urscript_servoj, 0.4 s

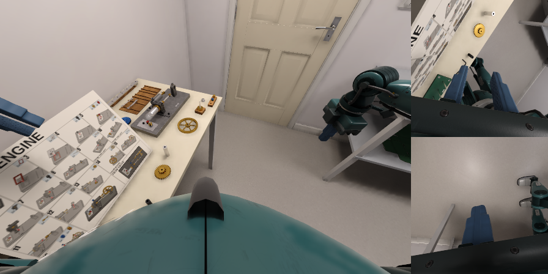R joints 68 69 -72 95 -98 88 -64, 451 -407 145, 0 0 -100, -100 3 0, 0. L joints 78 98 -61 115 -53 88 27, 328 358 329, 10 -52 -85, 7 -84 53, 36. Torso joints 454. Base. Head 0 50. Camera 106 0 558, 64 0 -77, 0 -100 0
servoj([1.1843, 1.2106, -1.2554, 1.6538, -1.7055, 1.5341, -1.1199]) # right
rq_move(255) # right
servoj([1.3630, 1.7118, -1.0631, 2.0015, -0.9284, 1.5385, 0.4697]) # left
rq_move(171) # left
set_torso([0.454])
set_base([0.000, 0.000, 0.0000])
set_head([0.0010, 0.8741])

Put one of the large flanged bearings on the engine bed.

servoj([1.1847, 1.2099, -1.2556, 1.6534, -1.7064, 1.5348, -1.1195]) # right
servoj([1.4288, 1.8796, -1.1384, 1.8454, -1.0064, 1.7490, 0.0803]) # left
set_base([0.000, 0.000, -0.0004])
set_head([0.0020, 0.8736])
